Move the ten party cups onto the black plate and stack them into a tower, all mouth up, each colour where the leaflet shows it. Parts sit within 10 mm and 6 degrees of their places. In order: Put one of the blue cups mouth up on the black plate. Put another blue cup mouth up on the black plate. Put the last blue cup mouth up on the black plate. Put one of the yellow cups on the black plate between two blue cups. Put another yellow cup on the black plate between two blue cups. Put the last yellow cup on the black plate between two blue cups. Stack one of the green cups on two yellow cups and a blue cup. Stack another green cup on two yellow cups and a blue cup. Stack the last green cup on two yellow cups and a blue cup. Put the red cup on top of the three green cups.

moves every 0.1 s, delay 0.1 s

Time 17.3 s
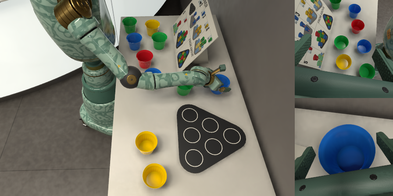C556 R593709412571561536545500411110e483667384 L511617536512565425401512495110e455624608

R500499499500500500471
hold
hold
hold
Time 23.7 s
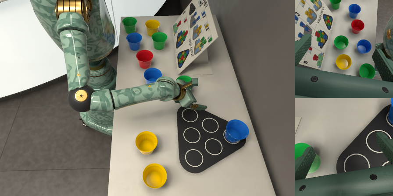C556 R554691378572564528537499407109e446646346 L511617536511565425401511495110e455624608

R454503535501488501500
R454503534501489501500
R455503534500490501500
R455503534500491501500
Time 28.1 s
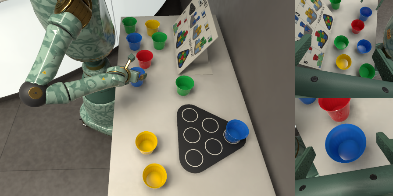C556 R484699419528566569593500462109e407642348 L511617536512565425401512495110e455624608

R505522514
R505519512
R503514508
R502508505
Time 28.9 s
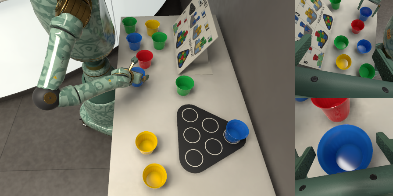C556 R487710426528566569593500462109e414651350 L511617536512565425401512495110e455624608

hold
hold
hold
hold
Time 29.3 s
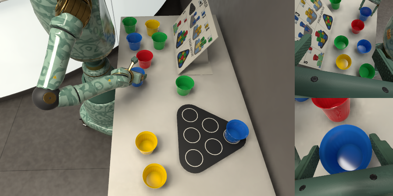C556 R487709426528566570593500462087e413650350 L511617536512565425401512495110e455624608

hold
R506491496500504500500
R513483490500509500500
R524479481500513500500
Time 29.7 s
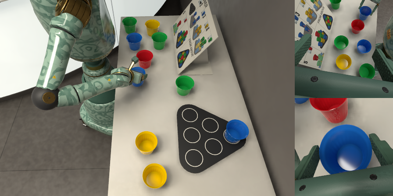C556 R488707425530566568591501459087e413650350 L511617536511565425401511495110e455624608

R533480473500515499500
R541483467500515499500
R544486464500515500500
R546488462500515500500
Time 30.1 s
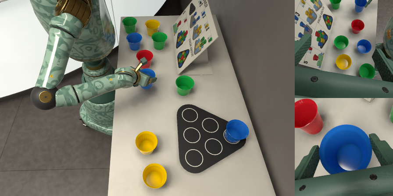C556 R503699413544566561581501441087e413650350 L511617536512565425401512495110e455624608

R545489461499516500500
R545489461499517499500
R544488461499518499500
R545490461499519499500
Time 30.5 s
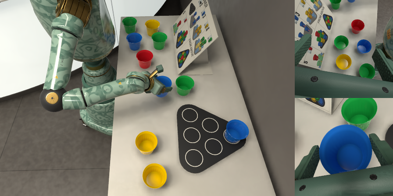C556 R521694397557566549566500424087e420651349 L511617536512565425401512495110e455624608

R546493462499519500500
R548497463500519500500
R547501464500518500500
R542508468499517499500
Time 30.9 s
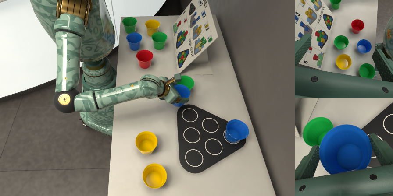C556 R541692381567566533543501410087e431653348 L511617536512565425401512495110e455624608

R535514474499516499500
R522518483499513500500
R511518491499510500500
R503513497
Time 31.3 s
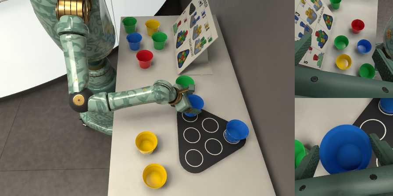C556 R553698371572566518524500403087e441659352 L511617536512565425401512495110e455624608

hold
hold
hold
hold
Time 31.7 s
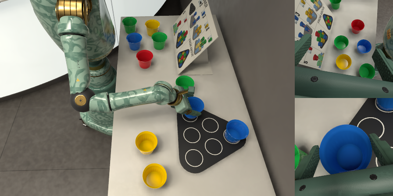C556 R554700371573566516521500402087e441661354 L511617536512565425401512495110e455624608

R499508501
R498514501
R498514501
R499509500
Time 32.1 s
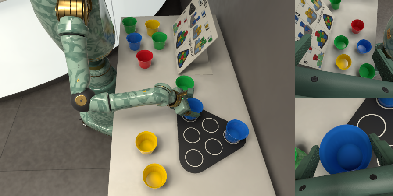C556 R553704371573566516522500402087e441662355 L511617536512565425401511495110e455624608

R499505500
R499502500500500500515
R499501500
R500500500
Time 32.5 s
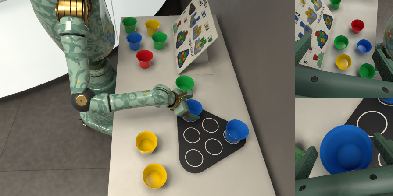C556 R553706371573566516522500402102e440664356 L511617536512565425401512495110e455624608

hold
hold
hold
R500488500
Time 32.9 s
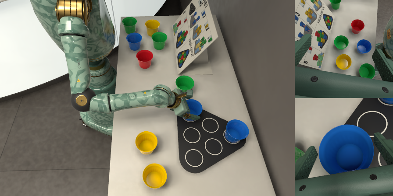C556 R553706371573566516522500402102e441664356 L511617536512565425401512495110e455624608

R499477501500499500500
R496476507500494500500e499488491
R492484517500488500508
R486488531500484500500
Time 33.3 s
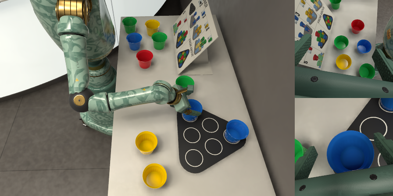C556 R552698373572566520527500404102e440660353 L511617536511565425401512495110e455624608

R479488543500482500500
R475489550500483500500
R474491553500484501500
R474494554500484501500
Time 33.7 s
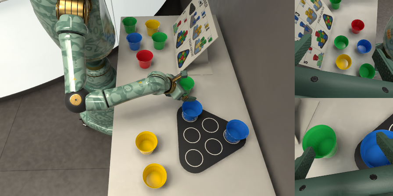C556 R544694391566566536549499413110e438656350 L511617536511565425401511495110e455624608

R474496553500484501500
R474499554501483501500
R474501554501483501500
R473503553500482500500
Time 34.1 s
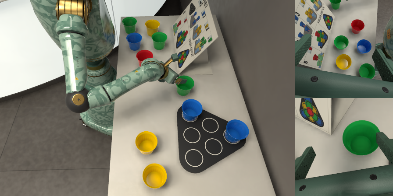C556 R533693413555567550567500426110e439656350 L511617536512565425401511495110e455624608

R472505553500481500500
R470506552500480500500e512514512
R468505551500480500500
R466503550501481500500
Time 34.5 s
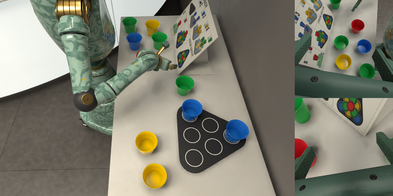C556 R522695435540568562585499447110e444660354 L511617536512565425401511495110e455624608

R465501548501482501500
R464498547501483501500
R463496546501483500500
R462495545501484500500
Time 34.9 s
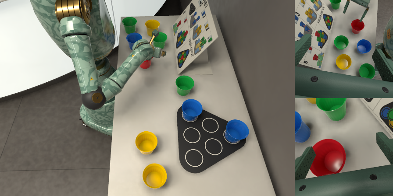C556 R507696455523568570595500469110e449666359 L511617536512565425401512495110e455624608

R461495544501485500500
R462496544501485500500
R463498544501484500500
R467503540501484500500
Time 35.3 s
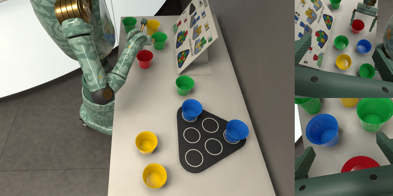C556 R491694474507567574600500491110e455673368 L511617536512565425401512495110e455624608

R472508534501485500500
R481511525501487500500e508510522
R490510516500491500500e505507516
R496507508500495500500
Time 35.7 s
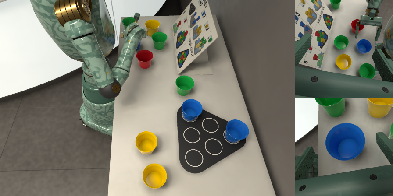C556 R482698487492566574599500511110e460678379 L511617536512565425401512495110e455624608

hold
hold
hold
R500509505
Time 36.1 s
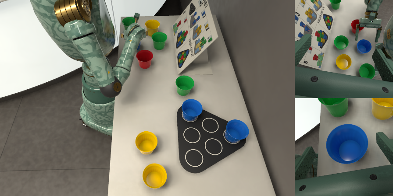C556 R481699488490566574599500514110e461679382 L511617536512565425401512495110e455624608

R499518511
R498521514
R498519512
R499513509
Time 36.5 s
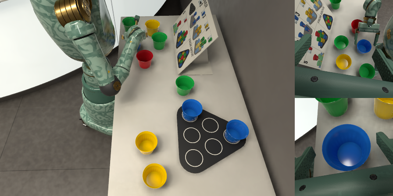C556 R481706492490566574599500514110e459681385 L511617536512565425401511495110e455624608

R499508505
R499504502
hold
R500500500
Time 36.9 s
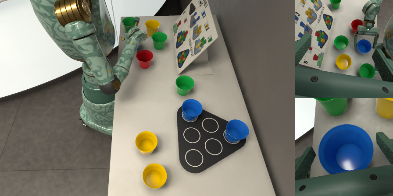C556 R480710494490566574599500514110e459683387 L511617536512565425401512495110e455624608

R500500500500500500472
hold
R500499500
hold
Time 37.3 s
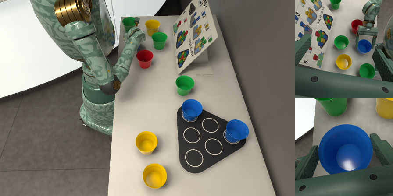C556 R480710494490566574599500514089e458683387 L511617536512565425401512495110e455624608

hold
hold
R502487498500503500500
R505474496500507500500
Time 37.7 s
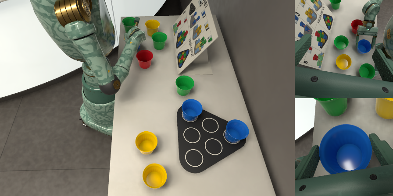C556 R481709494490566574599500514087e459683387 L511617536512565425401511495110e455624608

R512464491500509500500
R518461485500510500500
R526462477500511500500
R532466470500511500500
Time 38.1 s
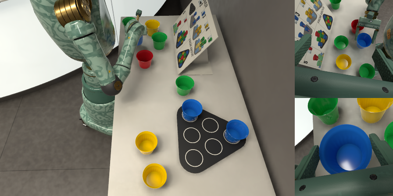C556 R486694490500566575600500500087e461680385 L511617536512565425401512495110e455624608

R535472465500510500500e506485478
R536477462500509500500
R536482460500509500500
R535485457500510500500
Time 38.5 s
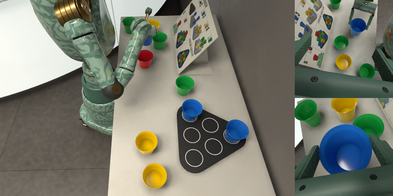C556 R501683475511566574599500486087e464674375 L511617536512565425401512495110e455624608

R533489455500511500500
R532491453500511500500
R529493450500513500500e481483474
R526494448500515500500e476484476
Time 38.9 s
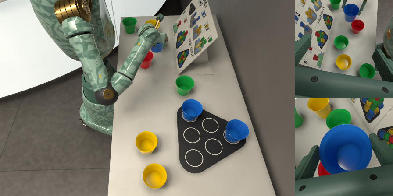C556 R515678455522566572596500471087e461666363 L511617536512565425401512495110e455624608

R522497446500517500500
R519498445499518500500
R516500444499519500500
R514501443499519500500e466487485
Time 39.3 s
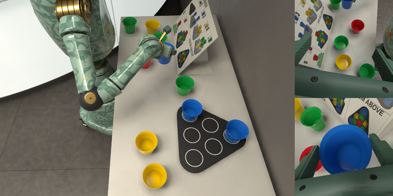C556 R523676433538566564586501448087e449658353 L511617536512565425401512495110e455624608

R512502442500519500500e465493491
R511503441499520500500e467497496
R511504441499520500500
R511505441499519500500
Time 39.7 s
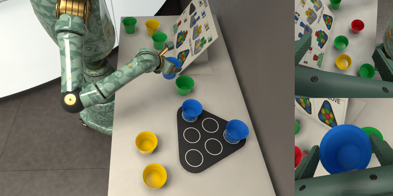C556 R528677409554566552569500427087e436654349 L511617536512565425401512495110e455624608

R511506440499519500500
R511505440499518500500
R512505441500517500500
R514505442500516500500
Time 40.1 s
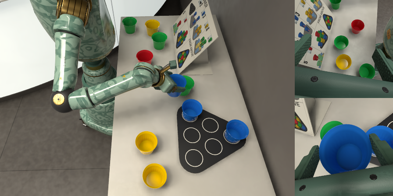C556 R533678384566566536548500412087e427655350 L511617536512565425401511495110e455623608

R515506442499516500500
R515507442499515501500
R516507442499515501500
R517508443499515500500
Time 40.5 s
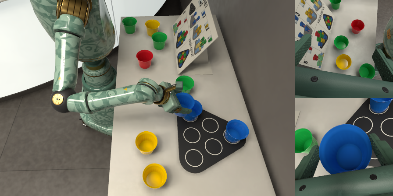C556 R539680360572566522529501404087e427655350 L511617536512565425401512495110e455623608

R517510443499515500500e515503501
R517513444500515500500
R517517446500516500500
R517522448499517500500
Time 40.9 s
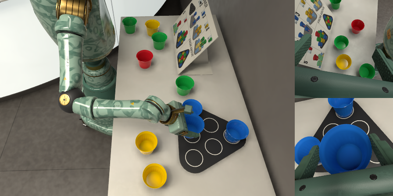C556 R546684337575566507508501400087e433655349 L511617536512565425401512495110e455623608

R514527456499516500500
R511531465499516500500
R506530479499513500500
R503525490499510501500
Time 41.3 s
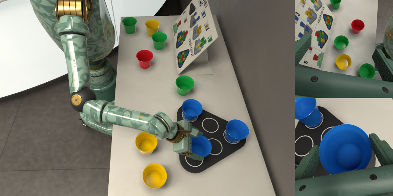C556 R552695319574566490486501401087e442657351 L511617536512565425401512495110e455623608

R500515498
R500506500500502500500
hold
hold
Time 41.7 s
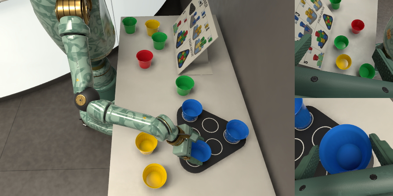C556 R552700318573566485479500402087e445660354 L511617536512565425401512495110e455623608

hold
hold
R497507502
R496513502
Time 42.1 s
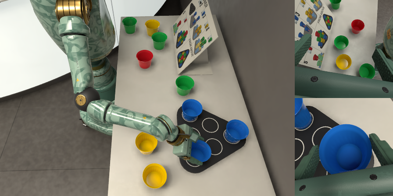C556 R552700318573566485479500402087e445660354 L511617536512565425401512495110e455623608

R497514501
R499509500
R499505500
R499502500500500500515
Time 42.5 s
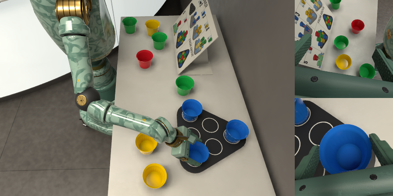C556 R551705318573566485480500402087e444662356 L511617536512565425401511495110e455623608

hold
R500500500
hold
hold
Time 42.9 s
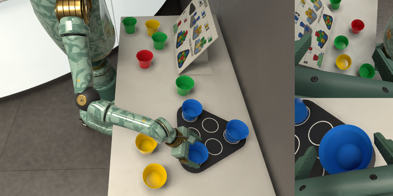C556 R551706318573566485480500402102e444663356 L511617536512565425401512495110e455623608

hold
R500487500
R497476501e494494494
R486474503
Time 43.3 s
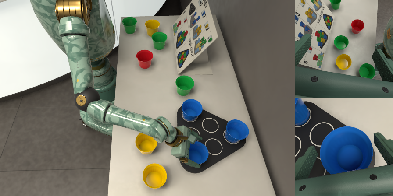C556 R551702318574566485479500402102e444662355 L511617536511565425401511495110e455624608

R472480505500499500508
R460484507500498500500
R454488509500498500500
R451492511500498501500
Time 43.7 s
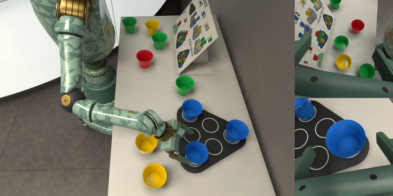C556 R539694321574566486481500402110e432660353 L511617536511565425401511495110e455623608

R451494512500498501500e452502511
R451495513
R450497514
R450500515501501501500
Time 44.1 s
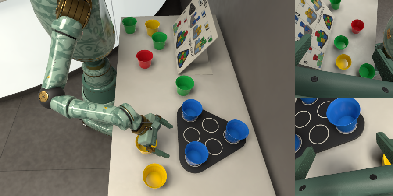C556 R519692326574567487483500402110e412660357 L511617536511565425401511495110e455624608

R451503514501502502500
R455507512500504502500
R462511509500505501500
R475515505500504500500
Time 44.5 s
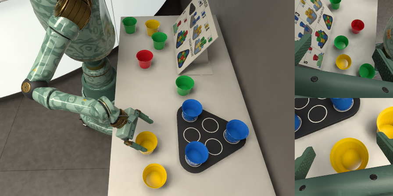C556 R499693332572568484479499402110e394660366 L511617536511565425401512495110e455624608

R488516502500502500500
R497511500501501501500
hold
hold
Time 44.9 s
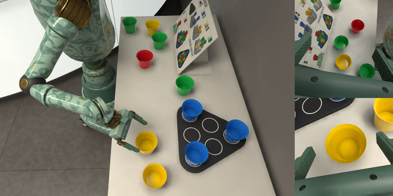C556 R495699333571568482476500403110e389661373 L511617536512565425401511495110e455624608

hold
R506510499
R512521498
R515523498
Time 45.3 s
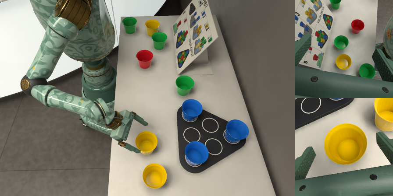C556 R496701332571569482476500403110e390662372 L511617536512565425401512495110e455624608

R512519498
R508513498
R505508499
R502504500
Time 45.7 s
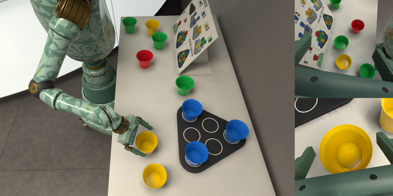C556 R501709331571569482476500403110e396666372 L511617536512565425401512495110e455624608

R501501500
hold
R500500500500500500471
hold
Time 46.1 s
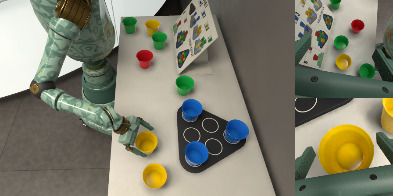C556 R501709331571569482476500403109e397667372 L511617536512565425401512495110e455624608

hold
hold
hold
hold
